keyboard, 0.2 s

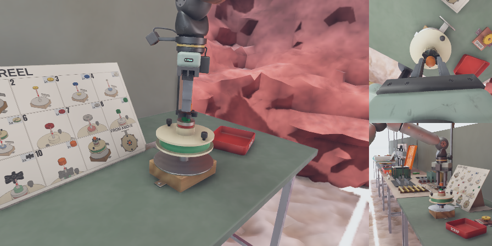R 14 143 557, 0 100 0, 6 0 100, 34. Camera 333, 2 32 95, 100 -6 0

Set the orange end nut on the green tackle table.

> e24
